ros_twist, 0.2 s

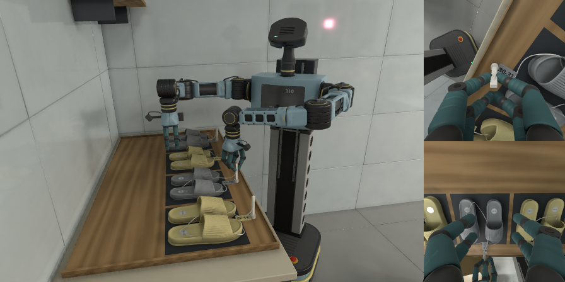R 533 -310 187, 0 0 -100, -78 -63 0, 62, tips 19 -39 131, 19 39 131, -19 39 131, -19 -39 131. L 407 -101 73, -2 0 -100, 93 -36 -2, 3, tips 19 9 130, 19 -10 130, -19 -5 131, -19 4 132. Base. Camera 1342 364 599, -80 -48 -37, -51 86 -3

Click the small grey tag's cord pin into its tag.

right_twist: {linear: {x: 0.000, y: 0.000, z: 0.000}, angular: {x: 0.00, y: 0.00, z: 0.00}}
right_gripper: {position: 0.062}
right_thumb: {thumb_x: 0.000, thumb_y: 0.000, thumb_z: 0.000}
right_index: {index_x: 0.000, index_y: 0.000, index_z: 0.000}
right_middle: {middle_x: 0.000, middle_y: 0.000, middle_z: 0.000}
right_ring: {ring_x: 0.000, ring_y: 0.000, ring_z: 0.000}
left_twist: {linear: {x: 0.000, y: 0.000, z: 0.010}, angular: {x: 0.00, y: 0.00, z: 0.00}}
left_gripper: {position: 0.000}
left_thumb: {thumb_x: 0.000, thumb_y: 0.000, thumb_z: 0.000}
left_index: {index_x: 0.000, index_y: 0.000, index_z: 0.000}
left_middle: {middle_x: 0.000, middle_y: 0.000, middle_z: 0.000}
left_ring: {ring_x: 0.000, ring_y: 0.000, ring_z: 0.000}
cmd_vel: {linear: {x: 0.000, y: 0.000}, angular: {z: 0.00}}
